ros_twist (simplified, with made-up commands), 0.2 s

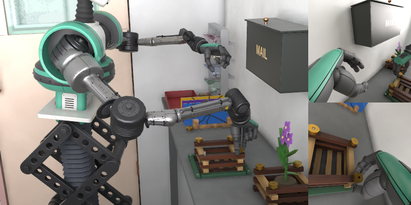R 565 -168 87, 0 -1 -100, 35 94 -1, 28, tips 15 26 125, 24 68 125, 7 68 125, -10 40 62, -21 40 56. L 519 170 291, 11 -70 -71, -85 30 -43, 32, tips 15 -23 124, 24 -71 125, 6 -70 125, -10 -40 66, -21 -39 59. Base. Camera 402 -1432 641, -8 95 -29, 100 8 -4

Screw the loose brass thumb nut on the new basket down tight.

right_twist: {linear: {x: -0.001, y: -0.004, z: -0.003}, angular: {x: 0.01, y: 0.00, z: 1.41}}
right_gripper: {position: 0.018}
right_thumb: {thumb_x: 0.005, thumb_y: 0.015, thumb_z: 0.000}
right_index: {index_x: 0.002, index_y: -0.008, index_z: 0.000}
right_middle: {middle_x: 0.000, middle_y: -0.015, middle_z: 0.000}
right_ring: {ring_x: 0.000, ring_y: 0.000, ring_z: 0.000}
right_little: {little_x: 0.000, little_y: 0.000, little_z: 0.000}
left_twist: {linear: {x: 0.000, y: 0.000, z: 0.000}, angular: {x: 0.00, y: 0.00, z: 0.00}}
left_gripper: {position: 0.032}
left_thumb: {thumb_x: 0.000, thumb_y: 0.000, thumb_z: 0.000}
left_index: {index_x: 0.000, index_y: 0.000, index_z: 0.000}
left_middle: {middle_x: 0.000, middle_y: 0.000, middle_z: 0.000}
left_ring: {ring_x: 0.000, ring_y: 0.000, ring_z: 0.000}
left_little: {little_x: 0.000, little_y: 0.000, little_z: 0.000}
cmd_vel: {linear: {x: 0.000, y: 0.000}, angular: {z: 0.00}}
